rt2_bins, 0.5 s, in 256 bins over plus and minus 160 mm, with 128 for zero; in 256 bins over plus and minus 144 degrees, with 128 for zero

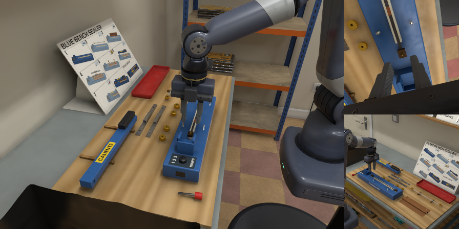R 475 138 995, -1 0 -100, -100 -1 1, 31. Base. Camera 381 759 1408, 20 -82 -54, -97 -25 2

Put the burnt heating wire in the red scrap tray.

0 127 129 102 128 128 128 183 128 128 128
